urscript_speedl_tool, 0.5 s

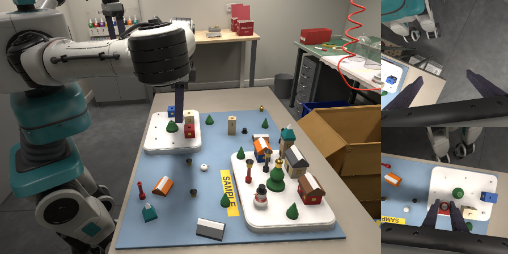R -60 361 684, -11 99 0, -2 0 100, 29. L -325 209 1092, 0 100 0, -55 0 83, 128. Base. Camera 473, -3 51 86, 100 6 0

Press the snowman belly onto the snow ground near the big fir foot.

speedl(in_tool([0.143, -0.014, 0.090, 0.00, 0.00, 0.00]), a=5) # right
rq_move(255) # right
speedl(in_tool([0.000, 0.000, 0.000, 0.00, 0.00, 0.00]), a=5) # left
rq_move(0) # left
set_base([0.000, 0.000, 0.000])
